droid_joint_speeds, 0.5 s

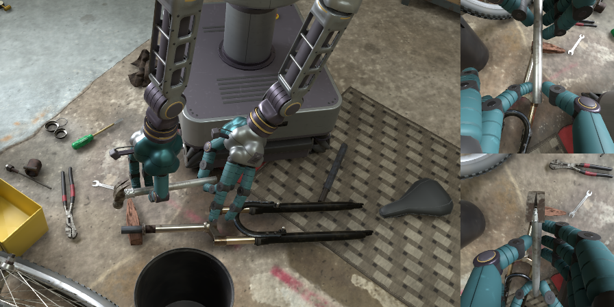R joints 12 97 -28 79 57 0 105, 520 -392 245, -1 -14 -99, -98 -17 4, 16, tips 0 -25 231, 37 20 234, 0 20 234, -37 19 235. L joints -4 117 -7 66 113 23 -98, 494 -226 215, 8 -58 -81, -99 -16 2, 15, tips 0 23 231, 37 -139 226, 0 -20 234, -37 -124 232. Torso joints 16. Camera 1372 -421 1402, -62 18 -76, 20 98 7

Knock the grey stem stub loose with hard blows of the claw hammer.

[0.00, 0.00, 0.01, 0.00, 0.00, -0.01, 0.00, 0.88, 0.000, -0.042, 0.013, 0.000, 0.027, 0.006, 0.000, 0.032, 0.006, 0.000, 0.034, 0.009, 0.00, 0.00, 0.00, 0.00, 0.00, 0.00, 0.00, 1.00, 0.000, 0.000, 0.000, 0.000, 0.000, 0.000, 0.000, 0.000, 0.000, 0.000, 0.000, 0.000, 0.000]
